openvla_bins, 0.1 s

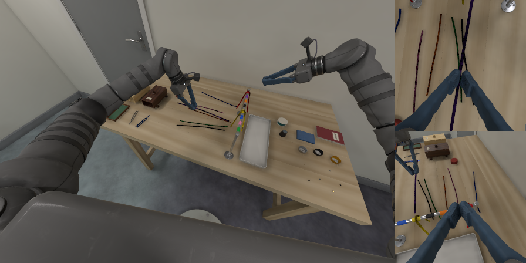R 314 -231 600, -65 0 76, 50 -75 43, 0. L -20 -133 695, 39 58 71, -41 80 -43, 2. Camera 619, 0 -61 -79

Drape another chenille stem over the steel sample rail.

128 128 128 128 128 128 0 136 112 128 132 130 125 0
